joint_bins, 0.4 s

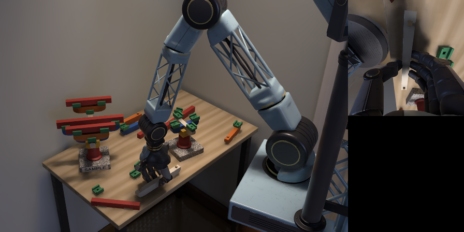R joints 3 36 13 132 -50 21 74, 528 26 43, 1 -15 -99, 95 -31 6, 13, tips 0 -19 175, 30 18 178, 0 17 178, -30 17 178. Torso joints 470. Camera -102 1186 1226, 36 -74 -56, -89 -45 1

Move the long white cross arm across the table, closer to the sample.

121 132 123 127 123 127 133 0 128 128 128 128 128 128 128 128 128 128 128 128 128
